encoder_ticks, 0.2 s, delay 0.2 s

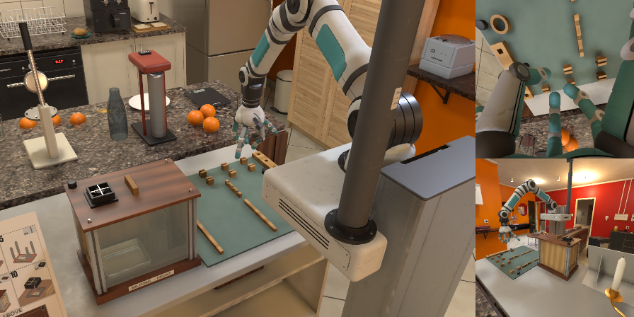R joints 9 55 86 0 39 -29, 649 -90 177, -1 0 -100, 94 34 -1, 28, tips 0 -22 147, 112 -37 129, 13 18 147, -13 18 146, -112 -36 129. Torso joints 985. Base. Camera -428 679 935, 70 -47 -53, -53 -84 5
2146,2676,3027,2044,2493,1723,28,0,-22,147,112,-37,129,13,18,147,-13,18,146,-112,-36,129,985,0,0,2048

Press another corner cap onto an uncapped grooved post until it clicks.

2219,2807,2893,2041,2496,1684,28,0,-21,146,112,-37,129,12,18,146,-13,18,146,-112,-37,129,985,0,0,2048
